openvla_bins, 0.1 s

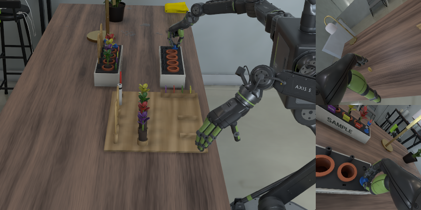R 89 -306 2438, -4 87 50, -94 -20 27, 4, tips 15 36 124, 23 58 126, 6 53 124, -10 43 56, -22 42 51. L 172 101 1366, -4 87 49, 96 -11 26, 96, tips 15 12 123, 21 -106 124, 4 -106 125, -13 -107 122, -28 -104 102. Base. Camera 1008, 3 -87 -49

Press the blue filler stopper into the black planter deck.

128 129 129 128 128 128 0 128 128 128 128 128 128 128 128 128 128 128 128 128 128 128 128 128 128 128 128 128 255 128 128 128 128 128 128 128 128 128 128 128 128 128 128 128 128 128 128
